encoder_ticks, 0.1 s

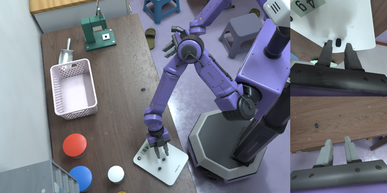R joints 146 -7 24 120 157 -24 15, 504 11 140, 52 51 -68, 69 -72 -1, 30. L joints 125 -15 -36 124 25 -36 114, 271 471 58, -43 36 -83, -65 -76 1, 30. Torso joints 692. Camera 110 803 1322, 27 -38 -88, -86 -51 -4
3710,1963,2316,3416,3833,1777,2215,30,3471,1878,1640,3460,2337,1633,3349,30,692

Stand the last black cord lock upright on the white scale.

3709,1962,2316,3415,3834,1777,2215,30,3545,1898,1669,3472,2266,1618,3281,35,692
